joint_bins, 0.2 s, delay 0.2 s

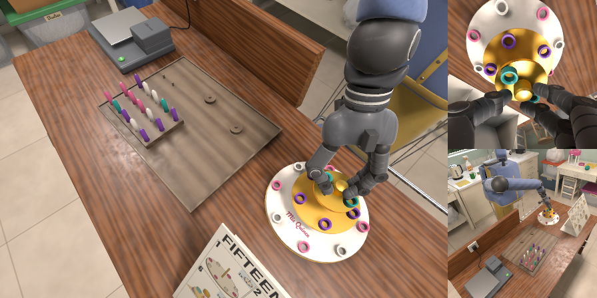R joints 116 18 -111 122 -45 2 49, 614 164 170, 12 41 -91, -83 54 13, 21, tips 0 -27 177, 15 25 177, -15 7 175. Torso joints 575. Camera 898 178 594, -26 -43 -86, -85 52 0

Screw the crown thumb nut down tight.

128 128 128 128 128 128 128 63 128 128 128 128 126 129 128 126 129 128
